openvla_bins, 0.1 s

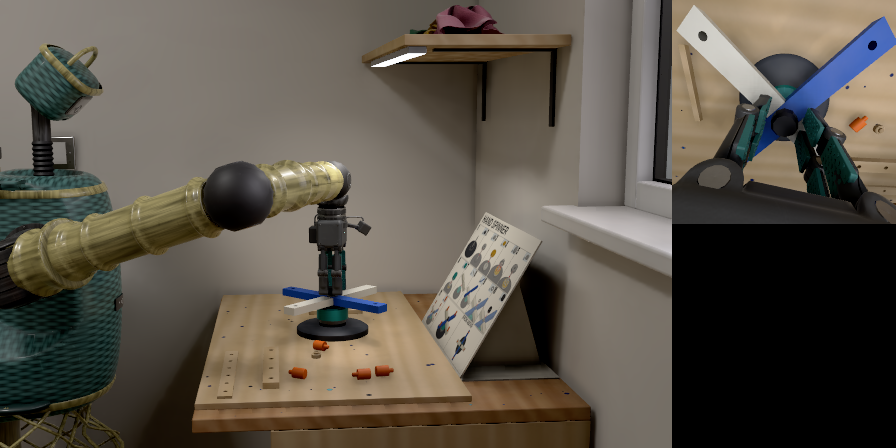R -8 134 1909, 1 99 14, -16 14 -98, 41. Camera 519, -1 -99 -14

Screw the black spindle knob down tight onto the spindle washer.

128 128 128 128 95 123 93
